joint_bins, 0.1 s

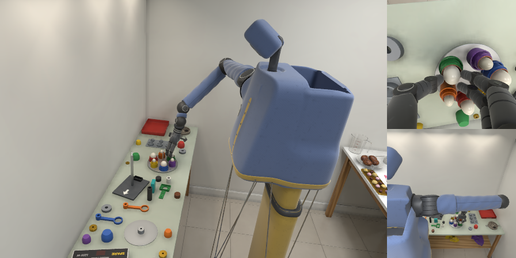R joints 54 84 -98 112 -36 -20 32, 503 -582 848, 23 5 -97, 25 96 11, 32, tips 0 -28 176, 15 29 177, -15 24 177. Torso joints 922. Base. Camera 406 1218 1979, -3 -89 -46, -100 -1 8

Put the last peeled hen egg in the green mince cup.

128 128 128 128 128 128 128 99 128 121 129 128 135 129 128 135 129 128 128 128 128
